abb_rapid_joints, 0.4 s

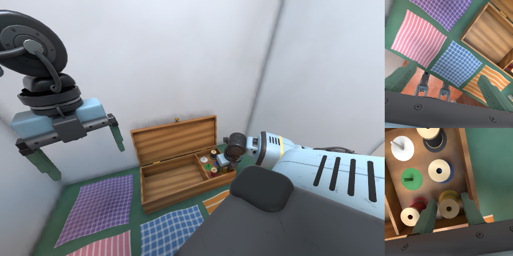R joints -8 70 12 123 57 -79 50, 349 -475 82, 22 -10 -97, -37 -93 1, 44. L joints 137 6 -94 82 -60 93 -105, 431 -29 406, 0 0 -100, 0 -100 0, 110. Torso joints 476. Base. Head -42 33. Camera 132 -60 616, 62 -56 -55, -67 -74 0
T_ROB_R: MoveAbsJ [-8.0,70.4,11.8,122.5,56.5,-79.3,49.8], vmax, fine, tool0;
T_ROB_R: g_MoveTo 43.9;
T_ROB_L: MoveAbsJ [137.0,6.5,-94.5,81.8,-60.4,93.4,-104.9], vmax, fine, tool0;
T_ROB_L: g_MoveTo 110.0;
Set_torso [475.6];
Set_base [0.0,0.0,0.0];
Set_head [-42.1,33.1];

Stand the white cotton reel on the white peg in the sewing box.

T_ROB_R: MoveAbsJ [-9.2,70.9,15.6,123.8,58.5,-81.4,49.6], vmax, fine, tool0;
T_ROB_R: g_MoveTo 44.3;
T_ROB_L: MoveAbsJ [137.0,6.5,-94.5,81.9,-60.4,93.4,-104.9], vmax, fine, tool0;
